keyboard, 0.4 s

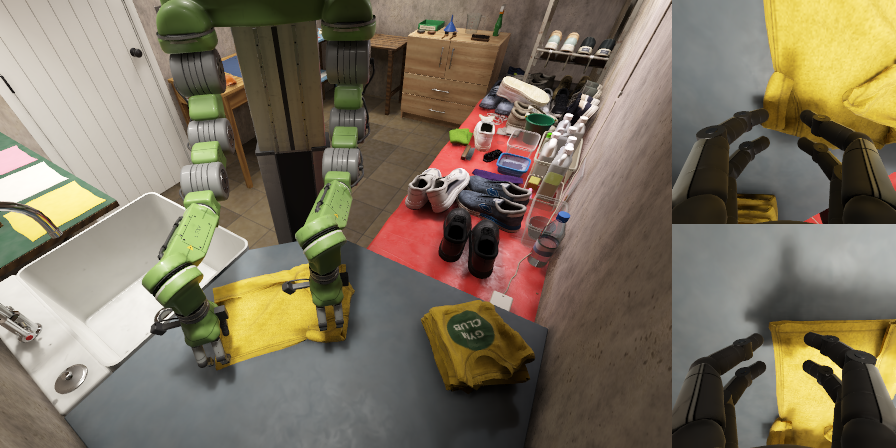R -300 692 336, 0 100 0, -29 0 96, 45, tips 19 -30 147, 18 30 147, -18 30 147, -18 -30 147. L -48 679 406, 0 100 -1, -17 1 99, 34, tips 18 25 146, 18 -25 146, -18 -25 146, -18 25 147. Base. Camera 1621, -3 69 72, 100 5 0

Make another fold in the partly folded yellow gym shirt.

R> d4 f4 s8 q1 L> d2 f5 s6 i1 e4 x1 index 0 -1 0 middle 0 -1 0 ring 0 1 0
